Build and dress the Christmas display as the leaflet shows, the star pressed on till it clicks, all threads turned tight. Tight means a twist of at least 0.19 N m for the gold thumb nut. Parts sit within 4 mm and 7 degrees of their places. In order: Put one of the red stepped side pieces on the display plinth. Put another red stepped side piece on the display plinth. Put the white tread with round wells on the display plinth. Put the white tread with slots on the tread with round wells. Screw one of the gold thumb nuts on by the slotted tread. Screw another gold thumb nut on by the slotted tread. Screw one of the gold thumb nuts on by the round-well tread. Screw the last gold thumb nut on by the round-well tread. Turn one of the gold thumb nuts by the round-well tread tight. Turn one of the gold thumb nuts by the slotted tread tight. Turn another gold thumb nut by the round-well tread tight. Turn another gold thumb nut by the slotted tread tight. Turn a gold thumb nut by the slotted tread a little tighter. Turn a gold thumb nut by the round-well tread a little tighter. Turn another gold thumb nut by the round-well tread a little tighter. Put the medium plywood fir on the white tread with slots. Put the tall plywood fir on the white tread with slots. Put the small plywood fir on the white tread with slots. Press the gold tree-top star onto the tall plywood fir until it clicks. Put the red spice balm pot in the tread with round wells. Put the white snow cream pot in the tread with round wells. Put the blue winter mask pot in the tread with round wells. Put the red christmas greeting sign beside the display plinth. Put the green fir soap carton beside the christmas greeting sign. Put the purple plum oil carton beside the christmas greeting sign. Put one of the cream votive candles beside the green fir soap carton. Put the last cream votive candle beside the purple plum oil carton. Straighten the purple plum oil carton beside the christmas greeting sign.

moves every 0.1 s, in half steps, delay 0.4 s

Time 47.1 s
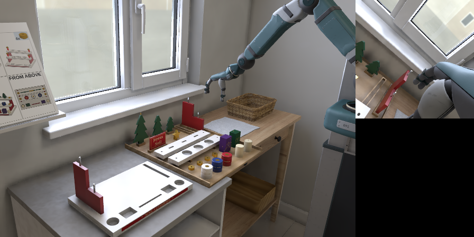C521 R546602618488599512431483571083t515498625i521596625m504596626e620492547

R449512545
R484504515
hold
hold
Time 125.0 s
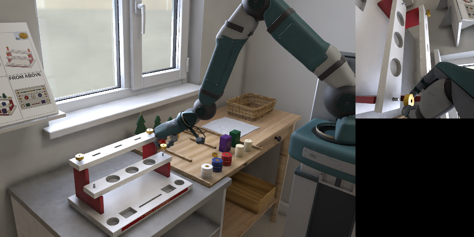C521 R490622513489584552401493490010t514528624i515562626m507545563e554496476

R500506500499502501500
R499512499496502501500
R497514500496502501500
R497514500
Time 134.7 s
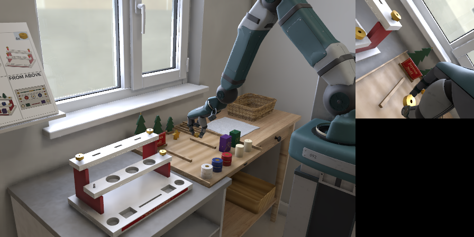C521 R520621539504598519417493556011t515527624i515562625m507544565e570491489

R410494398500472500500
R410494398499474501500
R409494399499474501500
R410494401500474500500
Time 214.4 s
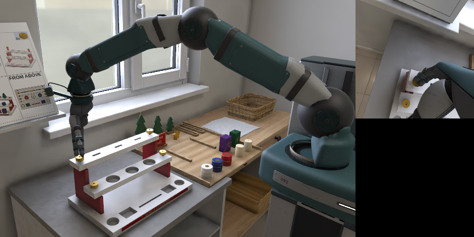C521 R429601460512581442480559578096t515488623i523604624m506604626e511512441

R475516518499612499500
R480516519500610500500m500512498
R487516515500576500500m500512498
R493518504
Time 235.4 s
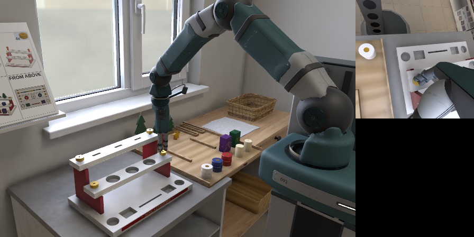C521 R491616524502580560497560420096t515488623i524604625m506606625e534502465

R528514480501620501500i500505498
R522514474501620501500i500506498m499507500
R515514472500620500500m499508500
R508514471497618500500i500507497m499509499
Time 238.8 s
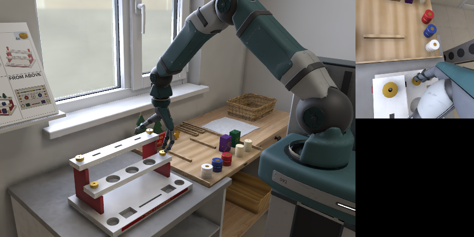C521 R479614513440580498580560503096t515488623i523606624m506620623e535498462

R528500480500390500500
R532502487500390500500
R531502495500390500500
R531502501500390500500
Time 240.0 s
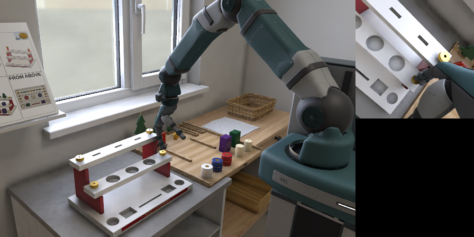C521 R499615507548580465435560547096t515488623i523606624m506607625e539497464

R488502531500384500500
R481502529500382500500
R475502523500382500500
R471500516500384500500
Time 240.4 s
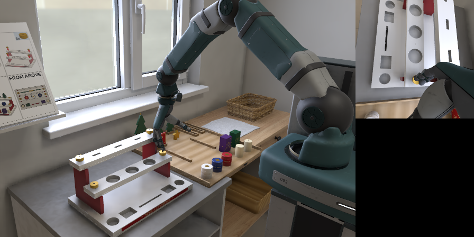C521 R501615516558580514422560482096t515488623i523606624m506607625e537500466

R470502509500390500500
R479512504500428500500
R493522501500478500500
R513518499500540500500
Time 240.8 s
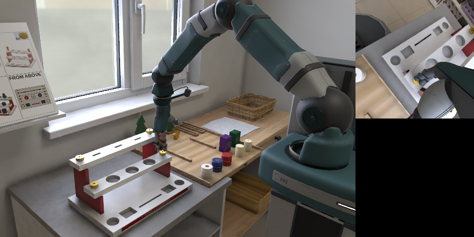C521 R494616524520580557473560425096t515488623i523606624m506607625e535502466

R527516497501590501500
R530516491501614501500
R530516485501620501500i501502499m501504501
R526516481501620501500i501503499
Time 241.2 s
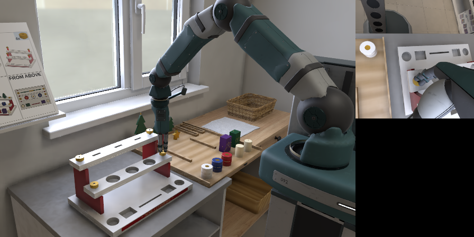C521 R491617524504580560495560420096t515488623i523605625m506604625e534503466

R522516477500620500500m500505501
R517516471500620500500i500504499
R510516469499620501500m499507500
R504514469497618500500
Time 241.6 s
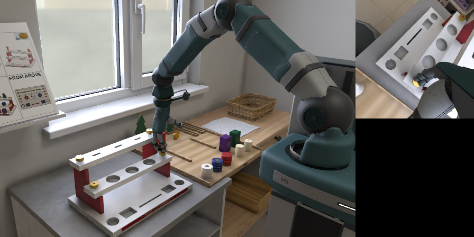C521 R498617519551580533432560457096t515488623i524604625m507603625e535502466

R495514472496616498500i499505498m498508499
R487514471496616498500m498509499
R480514475494616497500m498510499
R477512481494616497500i500506498m498511499
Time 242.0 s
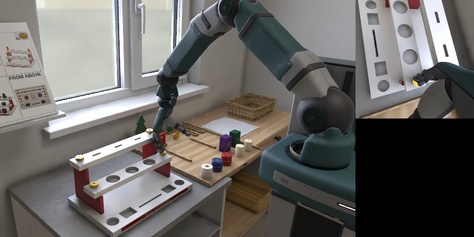C521 R500617511558581489421559517096t515488623i525604625m508603626e537500466

R474512486494616497500m499512499
R472514491494614497500m499512498
R470514498494614497500m499513498
R473514503496614498500
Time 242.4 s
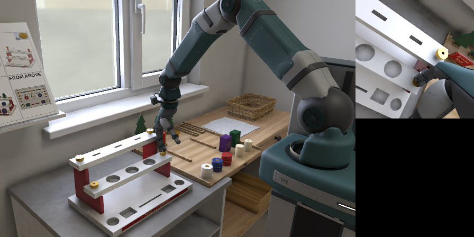C521 R495617505528581449460558571096t515488623i523604625m506602626e538498465

R473514509496612498500m500513498
R475516515496612498500m500514498
R481516521496614498500
R485516525496616498500m500514498
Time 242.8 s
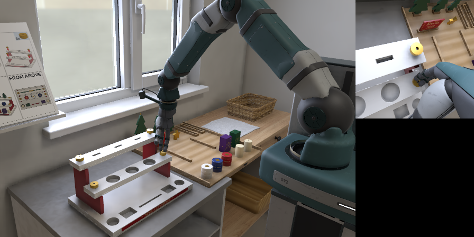C521 R485617505473580447533559573096t515488623i523607624m506604625e537497463

R491516525497610500500
R497516517500572500500i500502499m500514498
R498516507500530500500m500515497
Ri500501499
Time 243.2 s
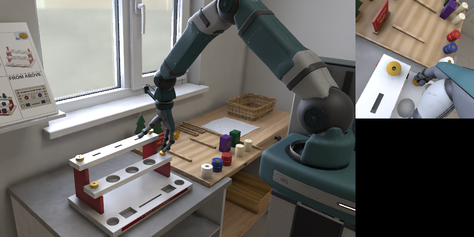C521 R480617510444580477573560532096t515488623i524607624m506605625e536498463

R500516497501502501500m500515497
hold
Ri500499500m500516497
Ri500497501
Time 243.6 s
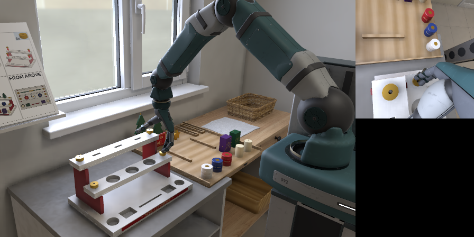C521 R479617514440580501580560498096t515488623i524607623m506605625e534500463

Ri499495502
Ri499497502m500517497
R499516499i500500501
Ri500502500
R499514499m500518496
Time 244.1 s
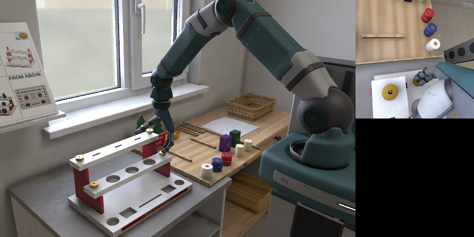C521 R479617514440580501580560498096t515488623i524606623m506605625e534500463

R499498499
R500482497501496501500m500518496
R503482486501458501500m500515496
R506490475503416503500m500499500
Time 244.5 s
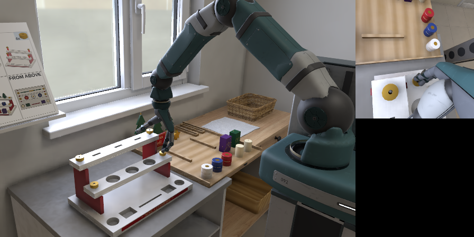C521 R479617514440580501580560498096t515488623i524605624m506605625e534500463

R511500471501394501500m500488503
R515502472500390500500m500486503
R521502478500390500500m500490502
R527502483500390500500
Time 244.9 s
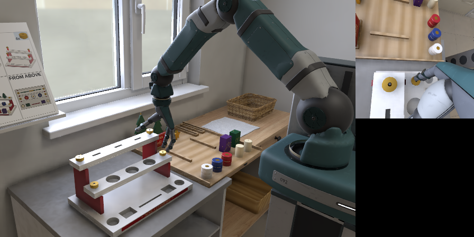C521 R480614512441580488578560516096t515488623i524606624m506622622e535498462

R530502488500390500500
R531502493500390500500m500499500
R533502500500388500500
R532502508500388500500
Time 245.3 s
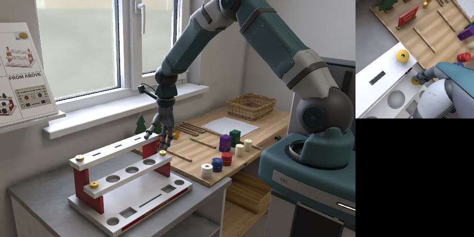C521 R484614504469580448541560569096t515488623i524606624m506608625e537496462

R529502514500390500500
R526502519500390500500
R520500525500388500500
R516502529500386500500
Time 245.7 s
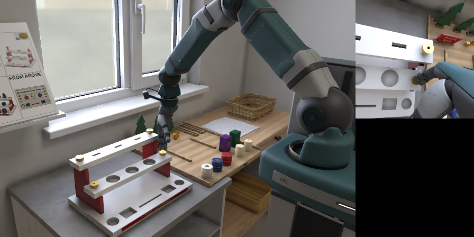C521 R493615503518580443476560576096t515488623i524606624m506607625e538496463

R509502530500386500500
R502502531500386500500
R493502534500384500500
R488502531500384500500
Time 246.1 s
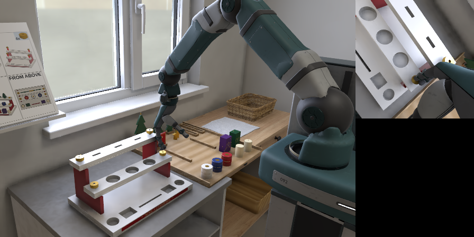C521 R500615509555580476427560533096t515488623i524606624m506607625e538498465

R482502528500384500500
R477500522500384500500
R471500516500384500500
R469502510500388500500
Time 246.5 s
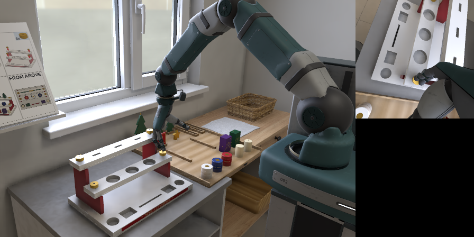C521 R499616519551580532432560457096t515488623i524606624m506607625e536501466

R477512505500426500500
R493522501500478500500
R513518499500540500500
R527516494501592501500
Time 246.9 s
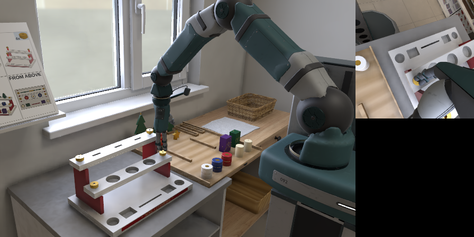C521 R493616524514580559481560422096t515488623i524606624m506607625e535502466

R531514490501614501500m500504500
R530514485501620501500i500503499
R526514481500620500500i500504499m500505500
R521514475500620500500i500505498m500506500
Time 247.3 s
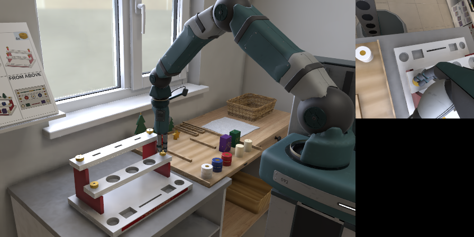C521 R492617524515580558481560422096t515488623i523604625m506603625e534503466

R515514469500620500500m500507500
R508514468500618500500i500506498
R500514467497618500500m500508500
R493514469497618500500i500507497m500509500
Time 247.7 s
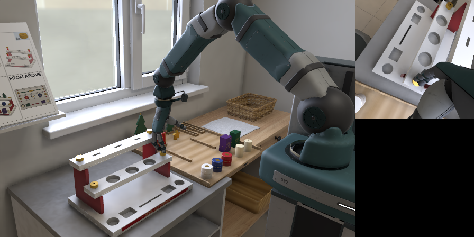C521 R500617517556580520425560473096t515488623i524603625m507603625e536502467

R485514473496616498500i500507497m499510499
R481514477494614497500
R478512479494614497500m499512498
R472512485494616497500i501507497m499513498
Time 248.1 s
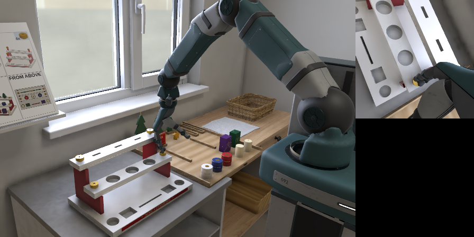C521 R499618509554581477426558534096t515488623i524604625m507603626e537500466

R472514491494614497500i501505498m499513498
R472514496496612498500i501503499m499514498
R470514503496614498500
R471514510494614497500i501502499m499515498
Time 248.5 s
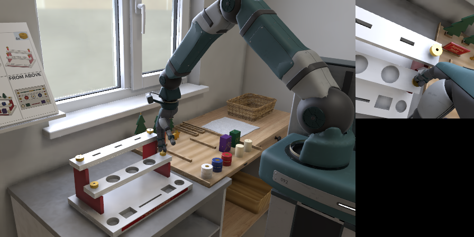C521 R493618504516581444475558577096t515488623i523606624m507603626e538498464

R475516515496612498500
R480516519496612498500i501501500m500515498
R484516524497614500500
R489518527499610499500m500515497
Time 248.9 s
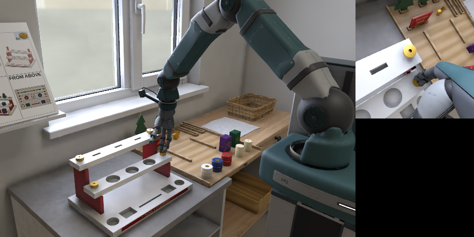C521 R484617506463580453547560565096t515488623i524607624m506604625e536498463

R497516517500574500500i500499500
R497516506501530501500m500516497
Ri499500500
Rm500517497
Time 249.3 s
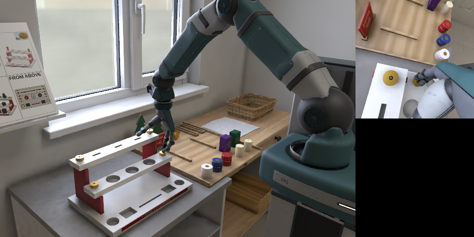C521 R480617513440580494580560508096t515488623i525607624m506604626e534499463

hold
hold
hold
Rm500517496
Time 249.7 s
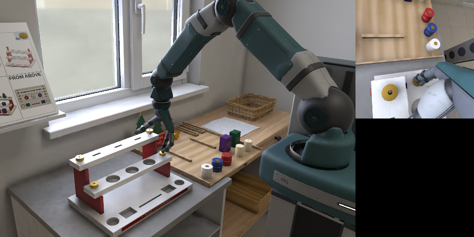C521 R479617514440580501580560498096t515488623i524604625m506605625e534500463

Rm500518496
R499514499
R499500499
R500482497501498501500m500518496
R502482487501464501500
R505490476501418501500m500502499
R511498471501394501500m500488503
R516502474501390501500m500485503
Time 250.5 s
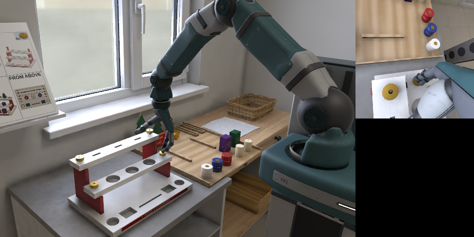C521 R479617514440580501580560498096t515488623i524605625m506608625e534499463

R522502477500390500500
R526502481500390500500m500495501
R529502487500390500500
R531502493500390500500
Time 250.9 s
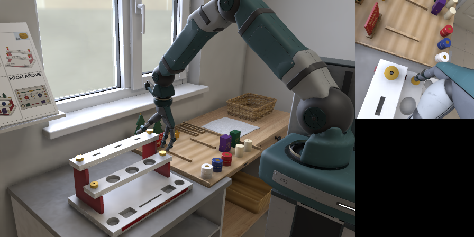C521 R481614508447580472570560538096t515488623i524605625m506618623e536497461

R533502500500390500500m500499500
R531502507500390500500
R529502514500390500500
R526502519500388500500
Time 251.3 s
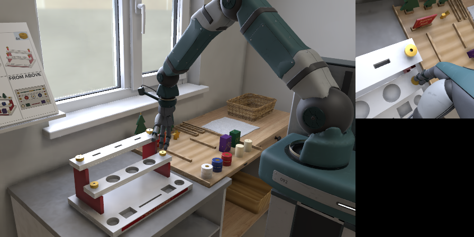C521 R487615503485580442519560578096t515488623i524605625m506607625e538496462

R522502523500386500500
R516502529500388500500
R510502531500388500500
R503502533500386500500
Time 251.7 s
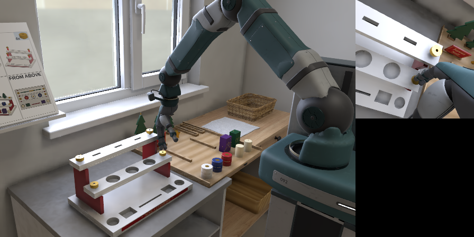C521 R497615505539580454448560561096t515488623i524605625m506606625e538497464

R495500532500384500500
R488502531500384500500
R482502528500384500500
R477502522500382500500
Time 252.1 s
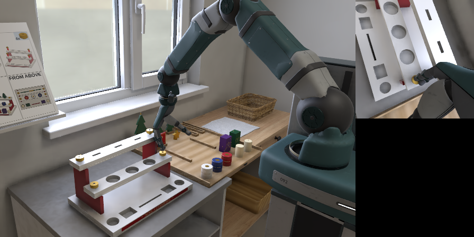C521 R501615512560580493421560510096t515488623i524605625m506606625e538499466

R473500517500382500500
R469502510500386500500
R477512505500424500500
R490522501
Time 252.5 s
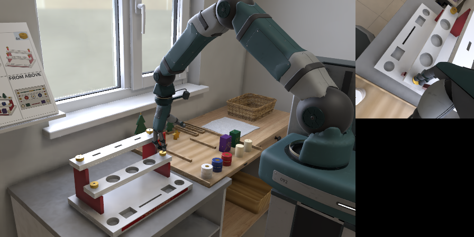C521 R498616521543580542442560445096t515488623i524605625m506606625e536501466

R510518499500534500500
R526514495500588500500
R530514491501614501500m500504500
R530514485501620501500i501504499m500505500
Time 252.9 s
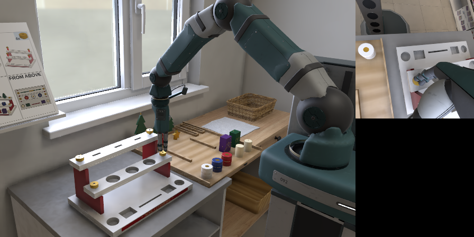C521 R490617524501580560498560420096t515488623i524605625m507605625e534503466

R528514480501620501500m500506500
R521514475500620500500i500505498m500506500
R515514472500618500500m500507500
R508514468500618500500i500506498
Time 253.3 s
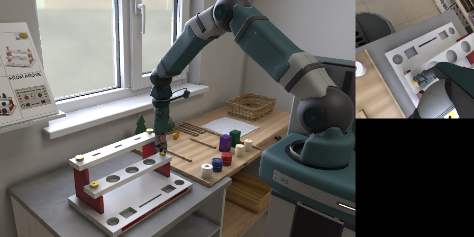C521 R495618522531580551459560432096t515488623i524603625m507603625e534503466

R501514469497618500500m499508500
R494514470497618500500i500507498m499509500
R487514471496616498500m498510499
R480514475496616498500i500506498
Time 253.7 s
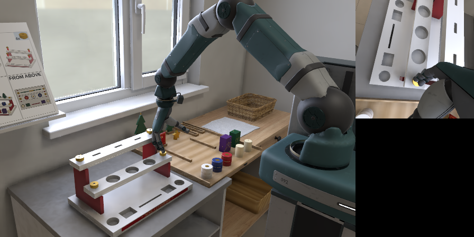C521 R500618515559580509421560489096t515488623i524603625m507603625e536501467

R477514481494616497500m498511498
R475514485494614497500m498512498
R472514491494614497500i500505498m498513498
R470514498494614497500m499513498
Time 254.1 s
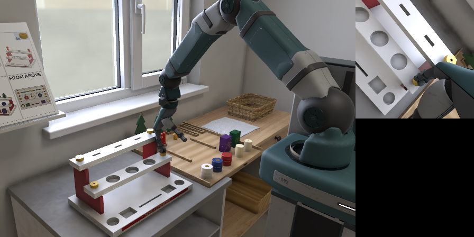C521 R498618507544581462439558554096t515488623i524606624m507603626e538499465

R472514505494614497500m499513498
R473514509496614498500
R475516515496614498500i500503499m500513498
R480516519496614498500m500514498
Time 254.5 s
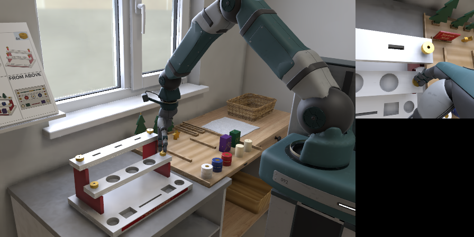C521 R490618503499581441498559581096t515488623i524606624m506604626e537497463

R485516522497614500500i500502499
R489518527499612499500i500501499m500513498
R494518517500576500500i500498501m500513498
R494518505501532501500i500497501
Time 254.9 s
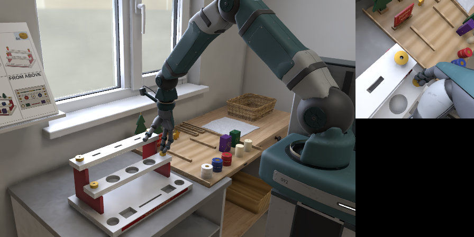C521 R482617507455580460558560555096t515488623i524608623m505605625e536498463

hold
Ri500498501m499511499
hold
hold
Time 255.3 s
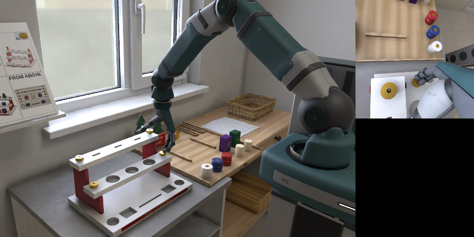C521 R480617514440580500580560499096t515488623i524609623m507607624e534500463

hold
R494506497m499510500
R494492497m498510500
R496470498
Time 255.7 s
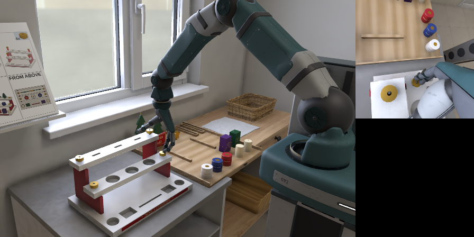C521 R480617514441580500580559498096t515488623i524606624m507608624e534500463

R500452500m498504499
R501462499501502501500m500494500
Rm501491501
R499500501m501492501
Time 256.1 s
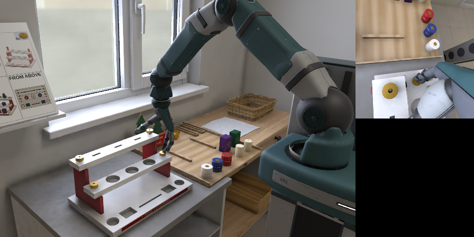C521 R479616514440580500580560498096t515488623i524606624m506615625e535499463

hold
hold
hold
R500464506500478500500
